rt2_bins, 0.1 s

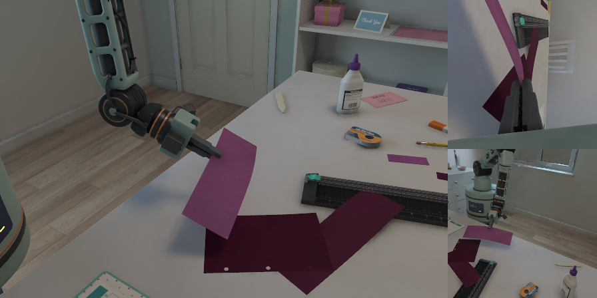R 510 299 98, 88 10 -47, 46 7 88, 1. Camera 728 -283 511, -30 79 -53, 94 34 -3

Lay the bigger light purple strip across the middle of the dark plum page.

0 141 116 126 128 129 135 254
